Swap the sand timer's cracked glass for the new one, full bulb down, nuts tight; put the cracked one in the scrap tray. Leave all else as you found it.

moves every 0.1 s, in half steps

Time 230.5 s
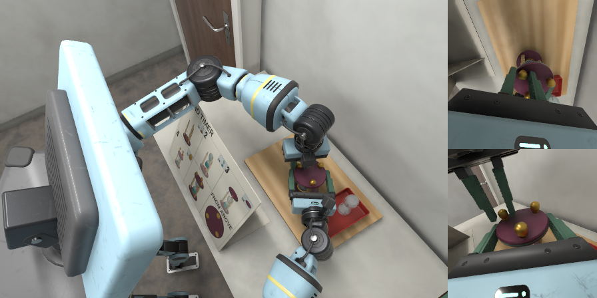C560 R547687331508514599600501491095e488684221 L538683333500600500598500519026e476632378

L500498500501388498500
L499500502502390501500
L500500500500388500500
L500500500501388498500e497488501
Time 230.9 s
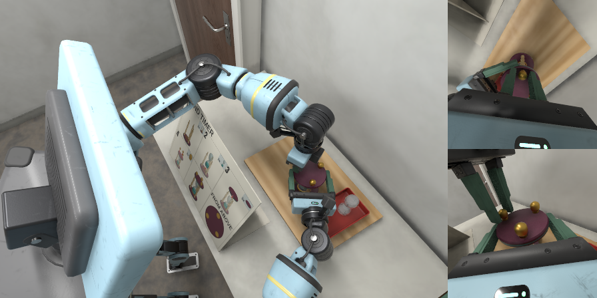C560 R547687331508514599600501491095e488684221 L538683333500600500550500587026e476631378

L500500500501388498500
L500500500500388500500
L500502500500388500500
L500500500500388500500
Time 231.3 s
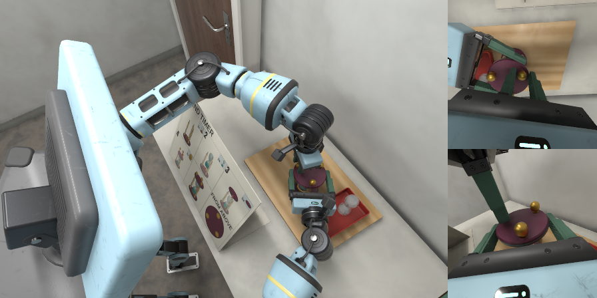C560 R547687331509514599600501491095e488684221 L538683333500600500478500597026e475629378

L500498500500388500500e499486497
L500498500502388501500
L500500500500388500500
L500502500500386500500
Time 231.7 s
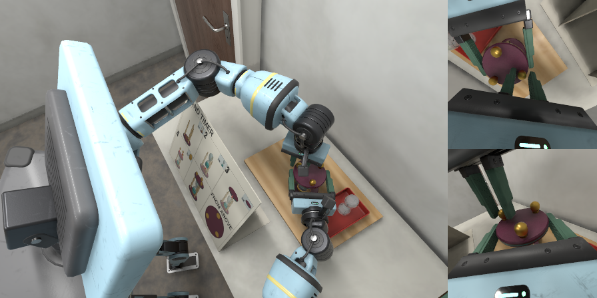C560 R547687331509514599600501491095e488684221 L538683333500600500407500537026e475627377

L500500500500394500483
L498498499500472500500
L498500499500564500500
L498500499500608500500e503504499
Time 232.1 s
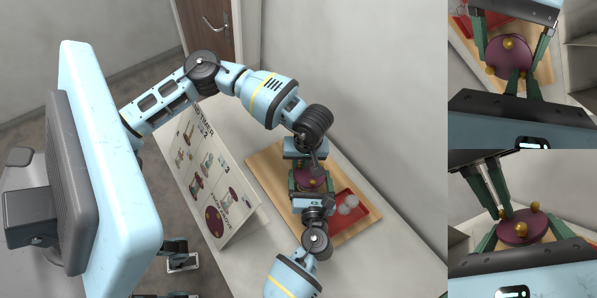C560 R546687331508514599600501492095e488684221 L538683333501600500402501518016e475627377

L500500500500614500500
L500500500500616500500
L498500499499612502500
L498500499499612502500
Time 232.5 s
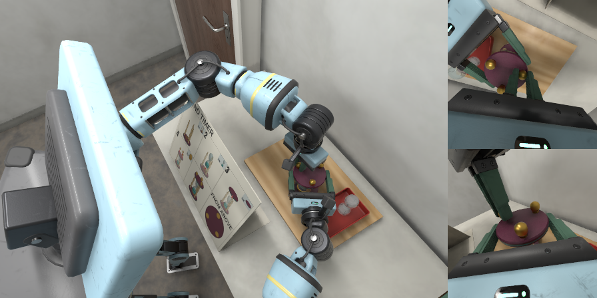C560 R546687331508514599600501492095e488684221 L538683333500600500449500586016e475629377

L498500499500614500500e499502502
L498500499500614500500
L498500499499612502500
L500500500499612502500
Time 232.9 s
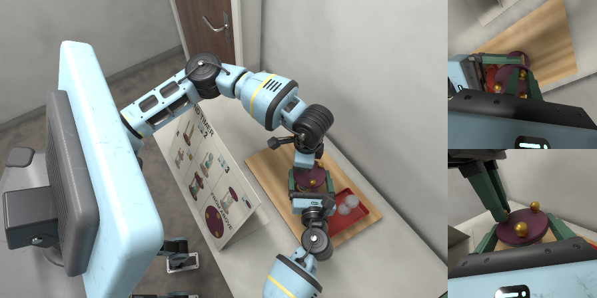C560 R546687331508514599600501492095e489684221 L538683333500600500532500595016e475630378

L500500500499612502500
L498500499500612500500
L498500499500612500500e500498500
L498500499499612502500
